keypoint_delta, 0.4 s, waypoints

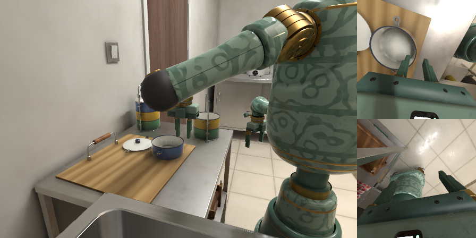R 413 479 1041, 0 100 0, 81 0 59, 110. L 18 309 749, 0 100 0, 94 0 -35, 33. Base. Camera 1251, 0 31 95, 100 0 0

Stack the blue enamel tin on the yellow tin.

R500500500 L497545500502500498501501498 B500500500
